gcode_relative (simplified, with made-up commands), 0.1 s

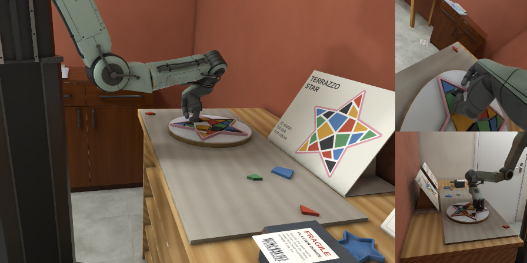R 134 503 48, 0 0 -100, -89 46 0, 14, tips 22 33 129, 23 79 131, 8 53 84, -14 49 75. Base. Camera 854 -368 409, -58 74 -34, 77 63 7

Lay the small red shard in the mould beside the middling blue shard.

G91 G1 X-11.4 Y1.0 Z4.9 A0.0 B0.0 C0.2 S13.9
M100 (middle) 0.0 -0.1 1.0
